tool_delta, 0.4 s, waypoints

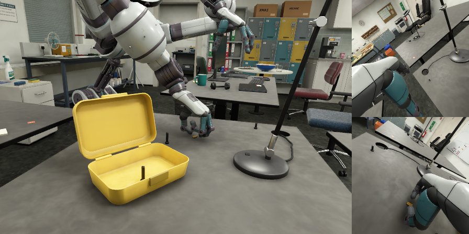R 81 313 790, -1 100 0, 79 1 -62, 13, tips 24 34 134, 26 82 135, 8 54 93. L 236 1 1027, 0 100 0, -91 0 42, 119, tips 22 14 152, 30 -130 154, 6 -130 154. Camera 321, 1 29 96, 100 -3 0

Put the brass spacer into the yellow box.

R502501510500500501497t500503499i500496499m500500498 L500500500
